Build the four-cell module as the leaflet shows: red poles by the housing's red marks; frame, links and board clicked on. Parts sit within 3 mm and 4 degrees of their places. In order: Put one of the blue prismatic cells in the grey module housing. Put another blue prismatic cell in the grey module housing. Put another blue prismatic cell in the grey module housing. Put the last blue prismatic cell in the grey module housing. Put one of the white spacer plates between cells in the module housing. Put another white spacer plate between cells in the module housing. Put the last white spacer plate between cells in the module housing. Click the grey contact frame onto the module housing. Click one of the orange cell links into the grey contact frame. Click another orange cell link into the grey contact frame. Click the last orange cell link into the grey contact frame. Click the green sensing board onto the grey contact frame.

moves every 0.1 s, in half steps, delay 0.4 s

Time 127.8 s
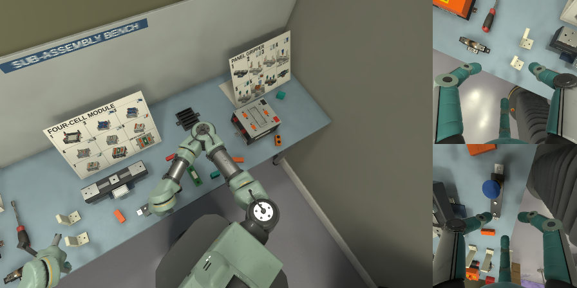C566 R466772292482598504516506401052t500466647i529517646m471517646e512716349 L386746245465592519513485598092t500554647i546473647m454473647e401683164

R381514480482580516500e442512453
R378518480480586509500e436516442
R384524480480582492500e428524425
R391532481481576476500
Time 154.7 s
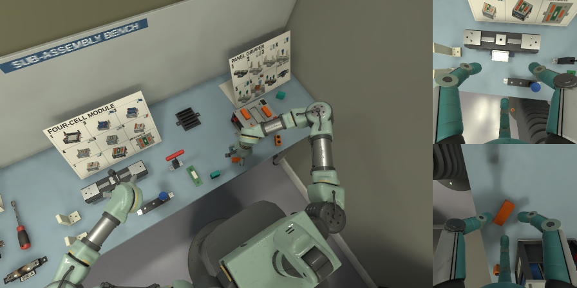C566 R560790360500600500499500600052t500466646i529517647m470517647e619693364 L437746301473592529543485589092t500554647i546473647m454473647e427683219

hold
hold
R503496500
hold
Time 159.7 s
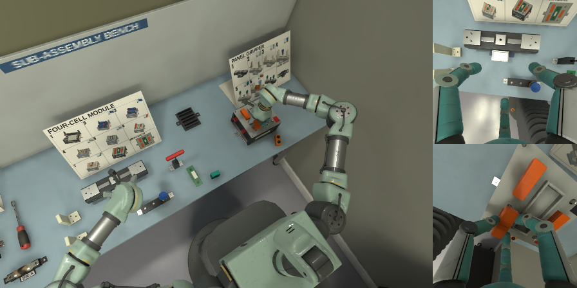C566 R578767396500600499585501552031t500481648i521515648m479515648e635685360 L437746301473592529543485589092t500554647i546473647m454473647e427683219

R501498499
R501500499
R500504497501502499500
R498508496504502498500
R497512494
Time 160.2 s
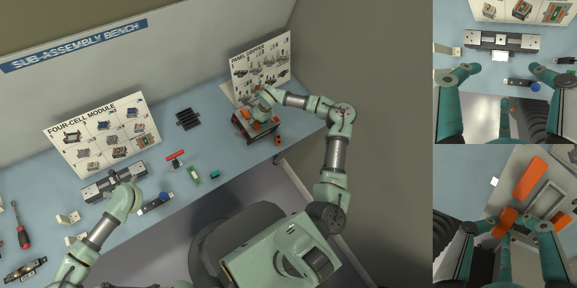C566 R578768396500600500585500552031t500481648i521515648m479515648e635686360 L437746301472592529543485589092t500554647i546473647m454473647e427683219

R498514496
R500516497
R501516499
R501518499
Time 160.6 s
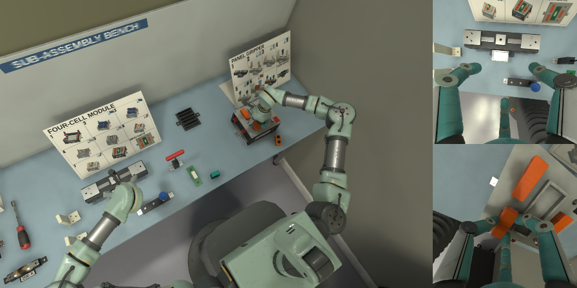C566 R578769396500600501586499552031t500481648i521515648m479515648e635686360 L438746301472592529543485589092t500554647i546473647m454473647e427683219

R501516499
R501512499
Re485500505
Rt500505498i498496498m501495499
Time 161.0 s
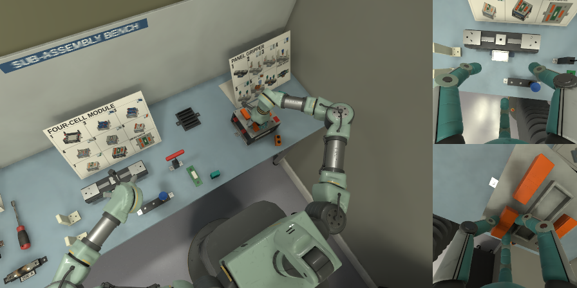C566 R578772396501600502586499551031t500481648i521515648m479515648e635688360 L437746301472592529543485589092t500554647i546473647m454473647e427683219

Rt500508496i497493496m502492497
Rt500511494i497491496m503489496
Rt500510495i496494497m503490497
R503500497t500503499i499497500m501497500
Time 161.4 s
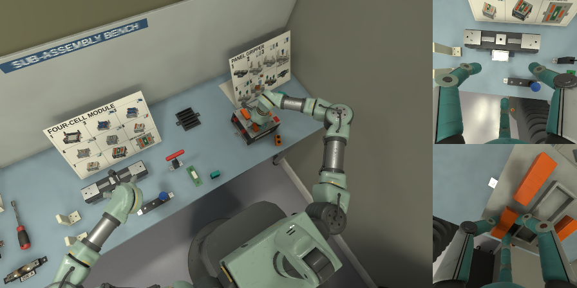C566 R578773396500600502586499551031t500481648i521515648m479515648e634688360 L438746300472592529543485589092t500554647i546473647m454473647e427683219

R501494496t500499501i501501501m499501501
R500486497t500498501i502501501m498501501
R500474497500502500500t500497500i503501500m497501500
R497452492500506500500t500496500i504502500m496502500
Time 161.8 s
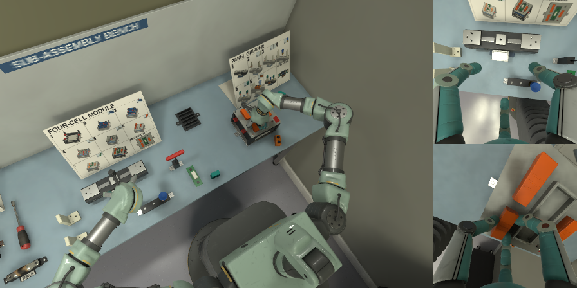C566 R578774396501600502586499551032t500480647i521515646m479515647e633688360 L437746301473592529543485589092t500554647i546473647m454473647e427683219

R490430482504514501500t500487498i511504499m489504499
R468416458511534505500t500488499i509502500m490503500
R448416433520556514500t500492499i504500500m495500500
R437430421526570522500i499498500m501498500e515488493
